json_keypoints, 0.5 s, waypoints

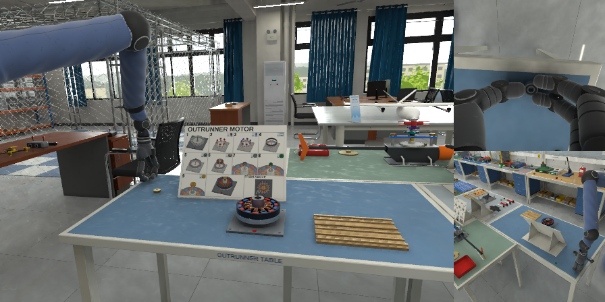R 628 -791 0, 0 0 -100, 81 -59 0, 10, tips 0 -18 158, 15 15 160, -15 15 160. Base. Camera -763 -633 441, 90 -36 -23, -38 -92 -4
{"arm": {"points": [628.4, -791.7, 120.1, 615.8, -782.4, 0.1, 640.5, -800.3, 0.0], "thumb": [0.0, -17.7, 158.4], "index": [15.2, 15.3, 160.0], "middle": [-15.2, 15.2, 160.3]}, "base": [0.0, 0.0, 0.000]}

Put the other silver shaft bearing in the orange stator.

{"arm": {"points": [594.7, -791.5, 183.9, 582.3, -784.5, 63.9, 606.2, -799.3, 63.9], "thumb": [0.0, -16.8, 157.2], "index": [15.2, 14.9, 159.4], "middle": [-15.2, 13.5, 159.7]}, "base": [0.0, -0.1, 0.000]}
